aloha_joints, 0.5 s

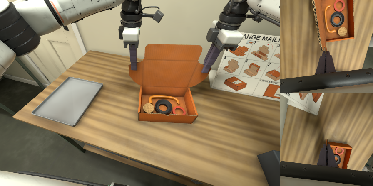R joints 99 26 -88 62 -86 100 -58, 585 -204 992, 0 0 -100, -100 -7 0, 2. L joints 100 16 -89 65 -83 98 -35, 558 99 993, 0 0 -100, -99 -10 0, 2. Torso joints 328. Base. Head 9 49. Camera 147 11 1295, 65 10 -75, 15 -99 0
[1.749, 0.287, -1.545, 1.132, -1.448, 1.712, -0.612, 0.02, 1.731, 0.458, -1.528, 1.074, -1.501, 1.739, -1.013, 0.01, 0.328, 0.000, 0.000, 0.000, 0.149, 0.851]

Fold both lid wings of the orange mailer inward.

[1.767, 0.355, -1.572, 1.264, -1.423, 1.687, -0.039, 0.02, 1.731, 0.497, -1.524, 1.238, -1.481, 1.726, -0.333, 0.02, 0.330, 0.000, 0.000, 0.000, 0.148, 0.850]
